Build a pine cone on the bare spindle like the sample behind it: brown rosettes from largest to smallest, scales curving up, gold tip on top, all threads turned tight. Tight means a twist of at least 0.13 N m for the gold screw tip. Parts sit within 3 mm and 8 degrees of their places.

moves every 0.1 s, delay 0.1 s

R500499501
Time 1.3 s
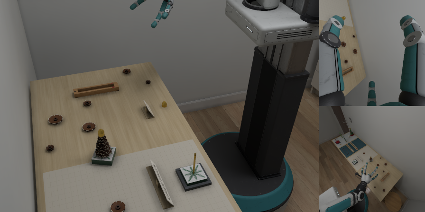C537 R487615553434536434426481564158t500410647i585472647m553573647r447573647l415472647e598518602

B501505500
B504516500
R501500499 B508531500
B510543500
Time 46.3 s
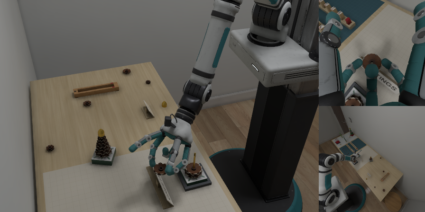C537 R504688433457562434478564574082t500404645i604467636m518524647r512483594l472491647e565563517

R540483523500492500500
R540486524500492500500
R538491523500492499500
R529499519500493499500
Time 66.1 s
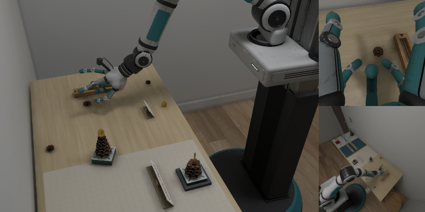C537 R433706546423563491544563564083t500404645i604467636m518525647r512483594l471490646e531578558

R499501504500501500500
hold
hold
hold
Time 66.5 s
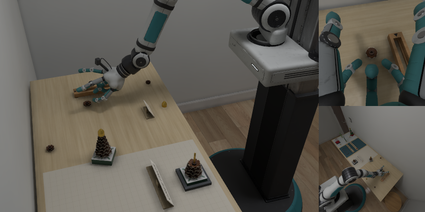C537 R432707548423563493545563563083t500404645i604467636m518525647r512483594l471490646e530578558

hold
R495504500t500502501
R489510500
R487513500
R486513499
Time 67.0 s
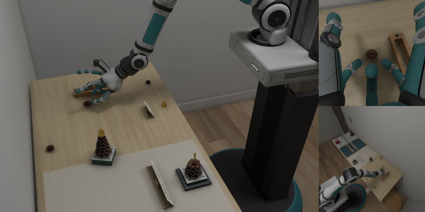C537 R429710548423563493545563563082t500405645i604467636m518525647r512483594l471490646e527583558

R488512499
R490510499
R494505500
R499501501
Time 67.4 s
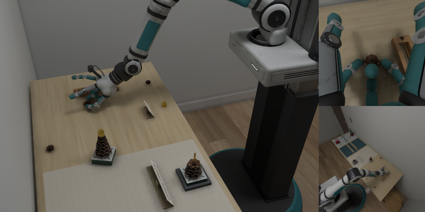C537 R424716547423563493545563563082t500406646i604467636m518525647r512483594l471490646e524589557

R501499501
hold
Rm495493499l507503500
hold
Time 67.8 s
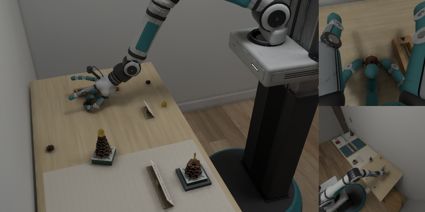C537 R423716547423563493545563563081t500406646i604467636m518524647r512483594l472491647e524589557

Rl507502500
Rm498497500l504501500
Rm496496500l506502499
Rm495495499l508503498
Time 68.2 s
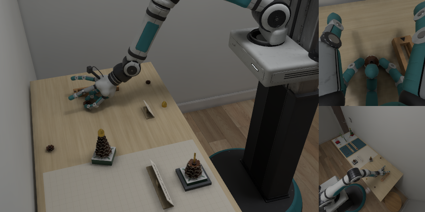C537 R423716547423563493545563563078t500406646i604467636m515519648r512483594l477492647e524589557

Rm493494498l509504497
Rm492493496l510505496
Rm491493494l509506495
Rm491494495l509507494
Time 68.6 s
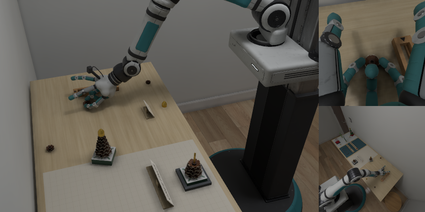C537 R423716547423563493545563563077t500406646i604467636m515519648r512483594l479492647e524589557

hold
hold
R504489493500499500500t500498499m499499499l500499500
R508479483500497500500
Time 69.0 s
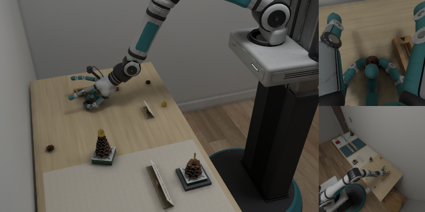C537 R424714546423563492545563564078t500405645i604467636m515520648r512483594l479493646e525587557

R513474470500495500500
R518476460500493500500l501501500
R521479456500492500500
R522482455500492500500
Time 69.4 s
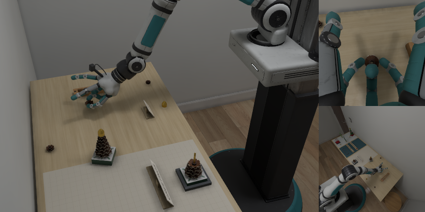C537 R431704530424563485538563568079t500404645i604467636m515520648r512483594l477492647e532578550

R524484456500492500500
R526485456500492500500
R528486457499492500500
R529486458499492500500
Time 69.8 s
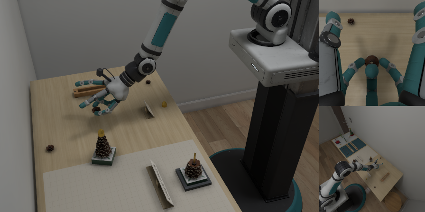C537 R442698509426563476530563572079t500404645i604467636m515520648r512483594l477492647e539571542

R530487459500492500500
R532488460500492500500
R534488462499492500500
R535488463499492500500
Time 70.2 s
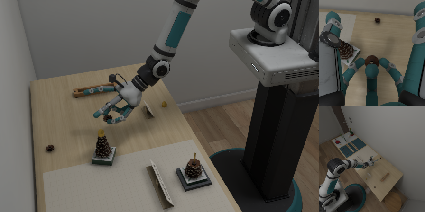C537 R457693491429563467521563575079t500404645i604467636m515520648r512483594l477492647e547566536

R537489464500491500500
R538489464500491500500
R540490466500491500500
R541491468500491499500
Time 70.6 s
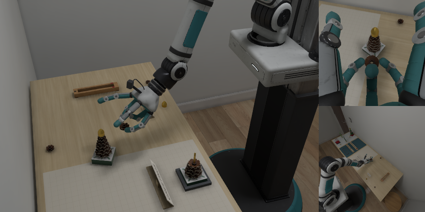C537 R473688474434563459511563577079t500404645i604467636m515520648r512483594l477492647e556561530

R542490470499491499500
R543491471499491500500
R545492473500491500500
R546492474500491500500
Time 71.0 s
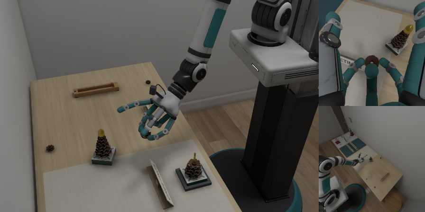C537 R493685461440563450501563578079t500404645i604467636m515520648r512483594l477492647e566556527

R547493476500491500500
R548494478499491500500
R549496481499491499500
R547499483500491499500
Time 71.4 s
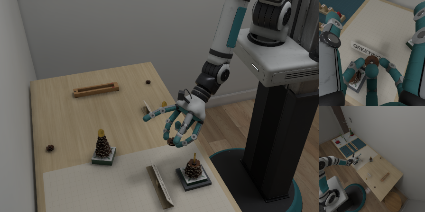C537 R514683450447563442491563577079t500404645i604467636m515520648r512483594l477492647e575553525

R538503488500492500500
R526506493500495500500
R514505497
hold
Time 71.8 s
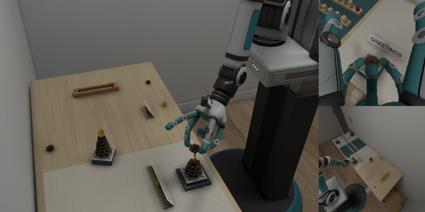C537 R526685446452563439485562577079t500404645i604467636m515520648r512483594l477492647e579553522

R500499501499499500500
R500499502
hold
hold
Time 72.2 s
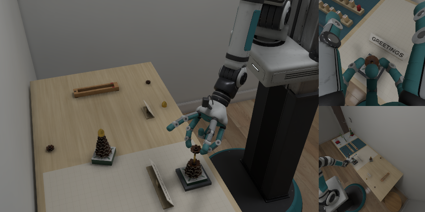C537 R526685446452563438484563576079t500404645i604467636m515520648r512483594l477492647e579554522

R500503501
R499507501
R499509501
R500509501
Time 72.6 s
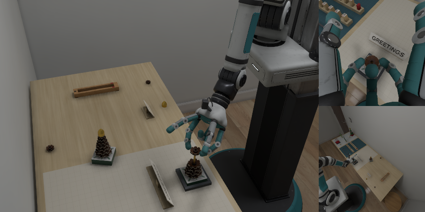C537 R526688446453563438484563576079t500404645i604467636m515520648r512483594l477492647e577555520

R501513502
R501518501
R500520501
R500517501
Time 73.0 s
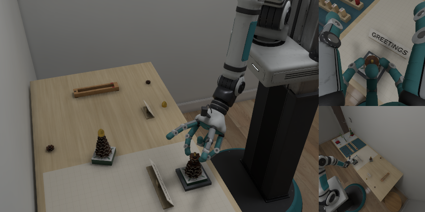C537 R526696446453563438484563576079t500404645i604467636m515520648r512483594l477492647e574560515

R501509502
R501502502
hold
hold
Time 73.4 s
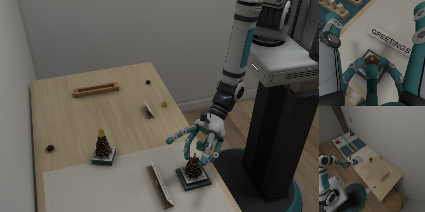C537 R526698446452563438484563576079t500404645i604467636m516519648r512483594l477491647e573562513

Rt500498499i495502504m502502500l497499500
Rt500504502i494502504
Ri494502504
Ri494502504m501502500l498500500
Ri493502504
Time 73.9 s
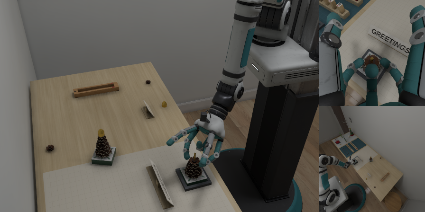C537 R526698446452563438484563576079t500407646i598469640m517521648r512483594l475491647e573562513

Rt500501500i493502503m499501499
Rt500501500i493502503m499501499l499500499
Rt500502500i493502503
Rt500503501i493502503
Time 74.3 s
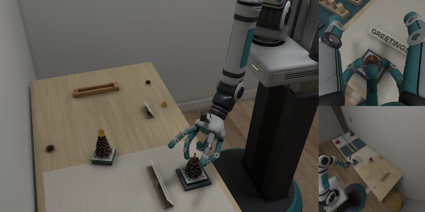C537 R526698446452563438484563576078t500408647i590471644m517522647r512483594l474491647e573562513

Rt500504501i493502503
Rt500505501i493502502
Rt500504501i493502502
R501497501t500505501i493502502
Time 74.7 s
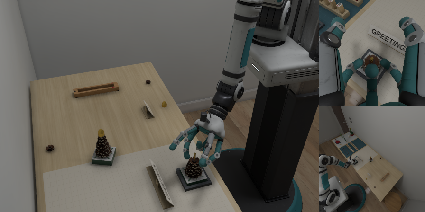C537 R526698446452563438484563576075t500414648i581474647m517523647r512483594l473491646e573562513

R502487502t500505501i493502502
R503475506t500505501i493502502
R503465515500502500500t500505500i495502501
R499461523500504500500t500505500i496501500
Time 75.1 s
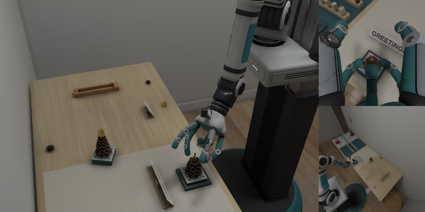C537 R527691448452563438485563576071t500419649i573476649m517523647r512483594l473491646e577555521

R484462522500506500500t500505500i497501500
R467467516500509500500t500506500i497501500
R455475510500510500500t500506500i497501500
R451482507500510501500t500506500i497501500
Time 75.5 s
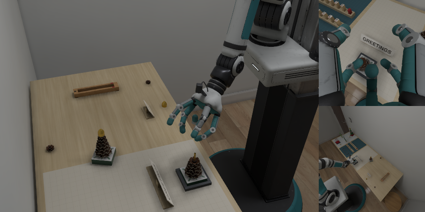C537 R517676456446563444493563577066t500427649i570477649m517523647r512483594l473491646e580548533

R449487507500511501500t500506500i497501500
R448491508500511501500t500506500i497501500
R448495509499510501500t500505499
R448498510499509501500t500504499i498501500
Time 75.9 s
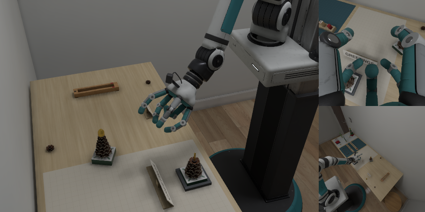C537 R493671459437562453505563577061t500434649i566478649m517523647r512483594l473491646e573551533

R449500511500509501500t500504499i498501500
R449501512500509501500t500505499i498501500
R450504513500509501500t500505499i498501500
R450506514500509501500t500504499
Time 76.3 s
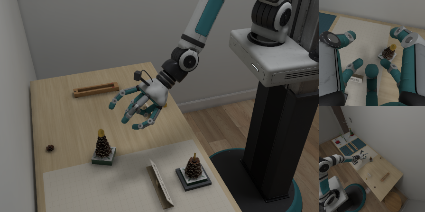C537 R470672463431562461515564576057t500440647i564479649m517523647r512483594l473491646e562557531

R451508515500508500500i498500499
R451510516499508501500
R452513517499508501500i498500499
R454516517500507501500i498501500
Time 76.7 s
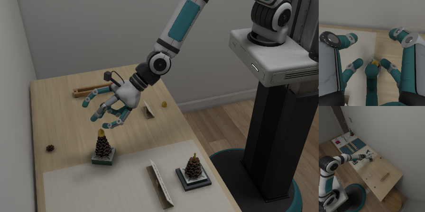C537 R447677470427561470524564573055t500443647i562480649m517523647r512483594l473491646e550566529

R455519518500507501500i497501500
R456522518500507501500
R459526517500506501500
R462530515500505501500i498501499
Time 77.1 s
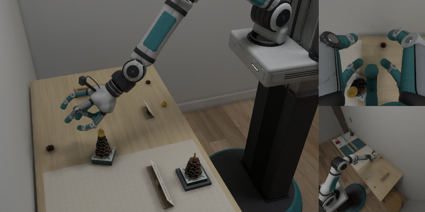C537 R427686478424561478531564570055t500443647i559480648m517523647r512483594l473491646e538580528

R465535513500504501500
R470537509500503501500
R479534505500502500500i498501499
R489526502
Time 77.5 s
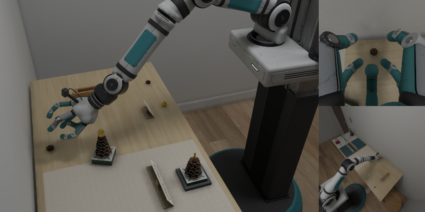C537 R412702482423561483535564569055t500443647i557481648m517523647r512483594l473491646e529598528

R496513501499501501500i498501499
R500503501
Ri499500500
hold
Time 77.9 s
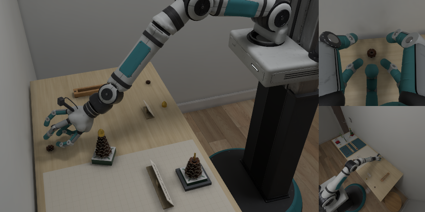C537 R410707482422561483535565568055t500443647i555482647m517523647r512483594l473491646e528602527

R500500501
R495505500
R490510499
R487513498
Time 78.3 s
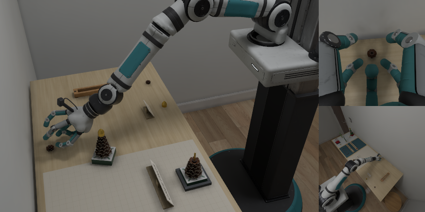C537 R408709482422561483536564568055t500443647i554482647m517523647r512483594l473491646e527606527

R487513498
R488512498
R490509499
R495505500
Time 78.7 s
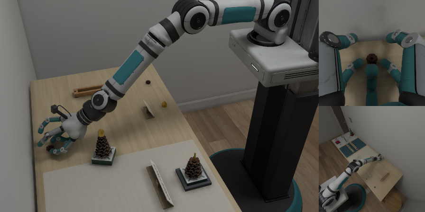C537 R402715481422561483536564568055t500443647i554482647m517523647r512483594l473491646e525617527

hold
hold
hold
R501499501
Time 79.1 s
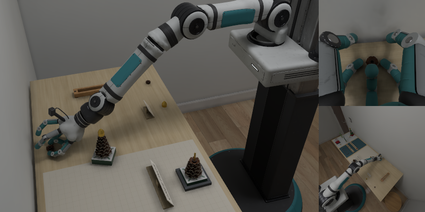C537 R401716480422561483535565568055t500443647i554482647m517523647r512483594l473491646e524618527

hold
Rm496494501l506503501
hold
Rm496494500l507503501
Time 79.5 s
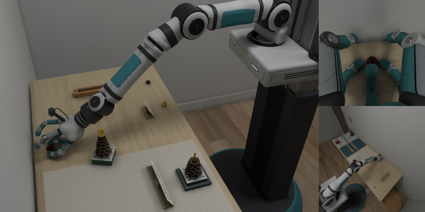C537 R401716480422560483535565568052t500443647i554482647m514519648r512483594l477492648e524618527

Rm496495499l506502499
Rl506502499
Rm495494498l508503497
Rm493492496l511504495
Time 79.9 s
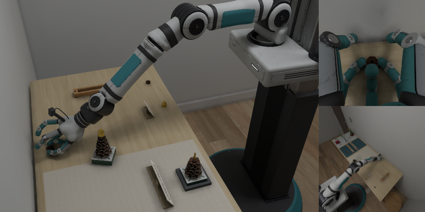C537 R401716480422560483535565568050t500443647i554482647m513517648r512483594l480493648e524618527

Rm491491494l512505494
Rm490490493l512506493
Rm489491493l511508493
Rm488491493l511510493
